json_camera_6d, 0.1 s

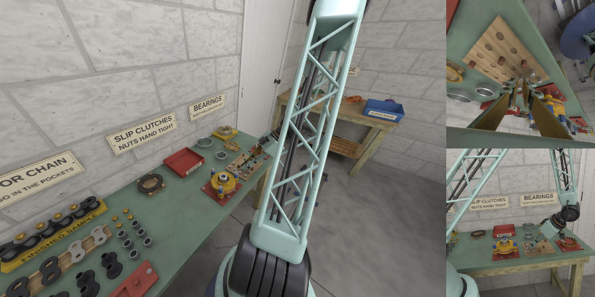R 129 102 888, -64 64 43, 8 61 -79, 13. Base. Camera 670, 0 -79 -61
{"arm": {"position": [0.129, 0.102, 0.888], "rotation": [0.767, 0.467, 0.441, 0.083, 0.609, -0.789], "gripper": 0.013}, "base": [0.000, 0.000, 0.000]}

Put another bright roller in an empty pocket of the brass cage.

{"arm": {"position": [0.130, 0.101, 0.887], "rotation": [0.767, 0.467, 0.441, 0.083, 0.608, -0.789], "gripper": 0.009}, "base": [0.000, 0.000, 0.000]}
